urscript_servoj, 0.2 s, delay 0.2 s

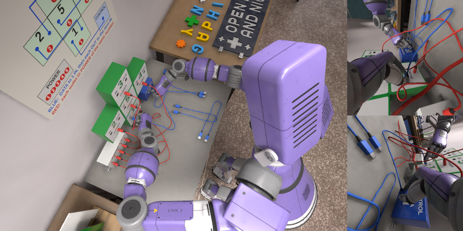R joints 71 29 -50 55 103 -52 -119, 634 -128 46, 57 19 -80, -21 97 9, 3, tips 18 35 124, 15 60 126, 7 45 62, -10 44 55. L joints 107 40 -117 102 -9 -28 39, 593 75 123, 77 11 -62, -18 98 -5, 0, tips 15 -41 125, 16 -64 126, 6 -45 63, -10 -43 56. Torso joints 443. Base. Camera 245 257 1094, 20 -29 -93, -83 -55 -1
servoj([1.2466, 0.5026, -0.8712, 0.9662, 1.7940, -0.9104, -2.0803]) # right
rq_move(248) # right
set_thumb([0.018, 0.035, 0.124]) # right
set_index([0.015, 0.060, 0.126]) # right
set_middle([0.007, 0.045, 0.062]) # right
set_ring([-0.010, 0.044, 0.055]) # right
servoj([1.8678, 0.7038, -2.0457, 1.7852, -0.1643, -0.4939, 0.6859]) # left
rq_move(255) # left
set_thumb([0.015, -0.041, 0.125]) # left
set_index([0.016, -0.064, 0.126]) # left
set_middle([0.006, -0.045, 0.063]) # left
set_ring([-0.010, -0.043, 0.056]) # left
set_torso([0.443])
set_base([0.000, 0.000, 0.0000])

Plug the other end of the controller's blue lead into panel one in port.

servoj([1.2664, 0.5025, -0.8781, 0.9396, 1.7870, -0.9320, -2.0545]) # right
rq_move(255) # right
set_thumb([0.017, 0.046, 0.121]) # right
set_index([0.017, 0.048, 0.123]) # right
servoj([1.8673, 0.7023, -2.0453, 1.7806, -0.1640, -0.4912, 0.6862]) # left
set_thumb([0.017, -0.064, 0.115]) # left
set_index([0.019, -0.040, 0.117]) # left
set_base([0.000, 0.000, -0.0001])
